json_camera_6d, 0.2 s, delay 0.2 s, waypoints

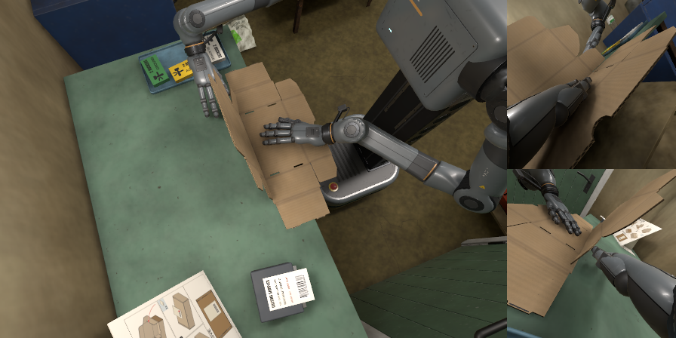R -129 -252 966, 10 44 89, 25 86 -45, 27, tips 57 104 74, 33 140 100, 6 153 101, -22 144 97. L 120 -98 975, -38 25 89, 92 16 35, 28, tips 58 -103 74, 33 -143 96, 6 -153 101, -22 -144 97. Base. Camera 1657, -1 -29 -96
{"right": {"position": [-0.129, -0.252, 0.966], "rotation": [0.963, -0.269, 0.026, 0.251, 0.856, -0.451], "gripper": 0.027, "thumb": [0.057, 0.104, 0.074], "index": [0.033, 0.140, 0.100], "middle": [0.006, 0.153, 0.101], "ring": [-0.022, 0.144, 0.097]}, "left": {"position": [0.120, -0.098, 0.975], "rotation": [0.061, -0.955, 0.290, 0.924, 0.164, 0.346], "gripper": 0.028, "thumb": [0.058, -0.103, 0.074], "index": [0.033, -0.143, 0.096], "middle": [0.006, -0.153, 0.101], "ring": [-0.022, -0.144, 0.097]}, "base": [0.000, 0.000, 0.000]}

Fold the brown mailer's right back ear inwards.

{"right": {"position": [-0.112, -0.297, 1.006], "rotation": [0.979, -0.199, 0.052, 0.199, 0.848, -0.491], "gripper": 0.027, "thumb": [0.058, 0.103, 0.074], "index": [0.033, 0.143, 0.096], "middle": [0.006, 0.153, 0.101], "ring": [-0.022, 0.144, 0.097]}, "left": {"position": [0.121, -0.095, 0.981], "rotation": [0.053, -0.955, 0.292, 0.935, 0.151, 0.322], "gripper": 0.025, "thumb": [0.058, -0.103, 0.074], "index": [0.033, -0.142, 0.097], "middle": [0.006, -0.147, 0.107], "ring": [-0.022, -0.141, 0.100]}, "base": [0.000, 0.000, -0.001]}
